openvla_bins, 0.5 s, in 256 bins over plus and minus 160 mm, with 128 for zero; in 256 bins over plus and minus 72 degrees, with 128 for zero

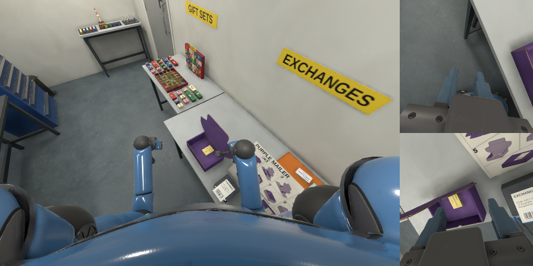R 176 109 714, 5 21 98, 29 93 -22, 74. L -263 82 837, 1 15 99, 100 2 -1, 30. Base. Camera 927, 0 -55 -84

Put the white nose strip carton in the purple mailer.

216 90 106 139 146 158 213 128 128 128 128 128 128 81 128 128 128
